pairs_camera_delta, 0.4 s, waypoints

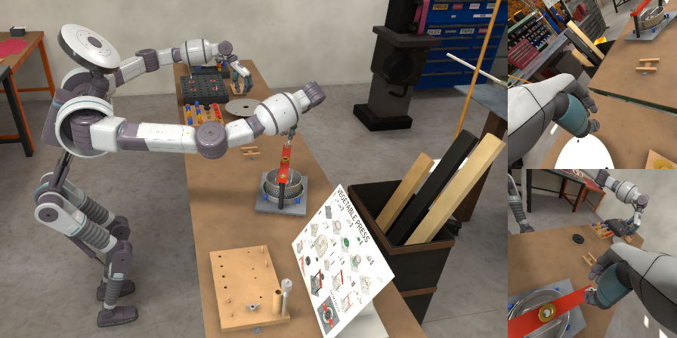R 146 -156 1830, -2 84 54, -56 -46 69, 28, tips 21 34 153, 29 83 154, 6 83 154. L -71 -459 2397, -2 84 54, -89 -26 36, 16, tips 21 -40 153, 30 -76 155, 6 -76 155. Base. Camera 1107, 3 -84 -54

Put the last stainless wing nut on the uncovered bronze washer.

R: position x=-30 y=+90 z=-114 rotation rx=+0.0 ry=+7.2 rz=+4.5 grip=+1 thumb thumb_x=+0 thumb_y=-1 thumb_z=+0 index index_x=+1 index_y=+0 index_z=+0 middle middle_x=+0 middle_y=+0 middle_z=+1 | L: position x=+0 y=+0 z=-2 rotation rx=+0.1 ry=+0.0 rz=+0.0 thumb thumb_x=+0 thumb_y=+0 thumb_z=+0 index index_x=+0 index_y=+0 index_z=+0 middle middle_x=+0 middle_y=-1 middle_z=-1 | base forward=+0 left=+0 turn_left=+0.0
